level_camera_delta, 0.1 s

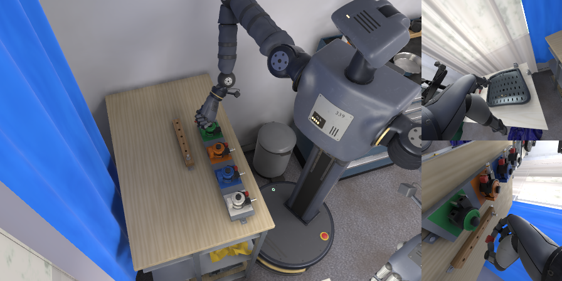R -62 1095 869, -75 66 8, 10 22 -97, 4, tips 18 33 106, 18 60 108, 7 45 63, -10 42 56, -22 42 51. L 405 792 189, 0 100 0, 75 0 66, 96, tips 15 12 123, 21 -106 124, 4 -106 125, -13 -107 122, -28 -104 102. Base. Camera 1199, 0 82 57, 100 0 0

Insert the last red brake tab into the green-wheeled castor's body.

R519499507498499518496t500504498i501494497m500500501r500500500l500500500 L500500500 B500500500
